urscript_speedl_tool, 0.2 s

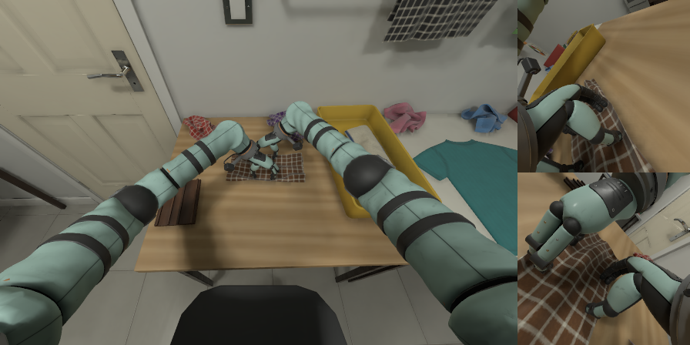R 26 538 469, 0 100 0, -100 0 6, 48, tips 12 9 104, 18 69 105, 3 70 105. L 17 537 379, 0 100 0, -100 0 5, 48, tips 12 -9 104, 18 -69 105, 3 -69 105. Base. Head 0 46. Camera 550, 0 81 59, 100 0 0

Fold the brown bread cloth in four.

speedl(in_tool([0.003, 0.002, 0.003, 0.00, 0.00, 0.00]), a=5) # right
rq_move(103) # right
set_thumb([0.000, 0.000, 0.000]) # right
set_index([0.000, 0.000, 0.000]) # right
set_middle([-0.004, 0.007, 0.004]) # right
speedl(in_tool([0.000, 0.000, 0.004, 0.00, 0.00, 0.00]), a=5) # left
rq_move(102) # left
set_thumb([0.000, 0.000, 0.000]) # left
set_index([0.000, -0.008, 0.005]) # left
set_middle([0.000, 0.000, 0.000]) # left
set_base([0.000, 0.000, 0.00])
set_head([0.00, 0.00])
